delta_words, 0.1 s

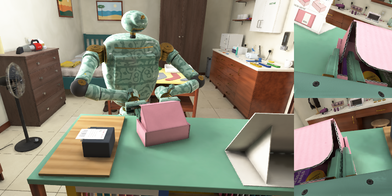R -24 429 808, 29 15 -94, -96 3 -29, 2. L 165 430 874, 33 15 -93, -94 -2 -34, 17. Base. Camera 1325, 1 37 93, 100 -1 0

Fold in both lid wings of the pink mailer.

R near 1 tipaway 0 open 2 L right 0 tipaway 0 open 10 B500500500
